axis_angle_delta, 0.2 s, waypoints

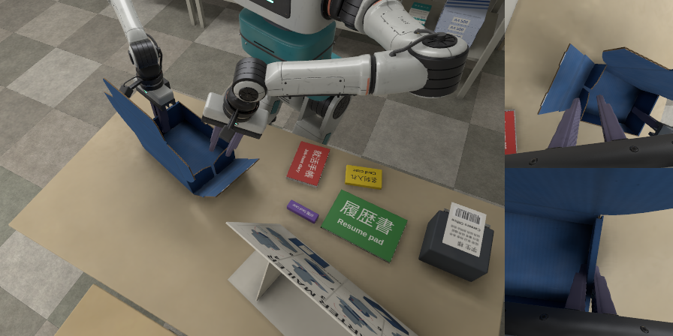R 470 -125 29, 10 0 -99, 0 -100 0, 9. L 465 166 170, 14 -34 -93, 55 -75 36, 30. Base. Camera 737 596 823, -36 -42 -83, -70 71 -6

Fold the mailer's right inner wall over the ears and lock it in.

right position: 0.0 -0.1 -0.2; rotation: -0.52 -0.84 -0.16 0.1; gripper: 0.0
left position: 0.3 0.7 -0.2; rotation: -0.20 -0.36 -0.91 8.7
base: 0.0 0.0 0.0
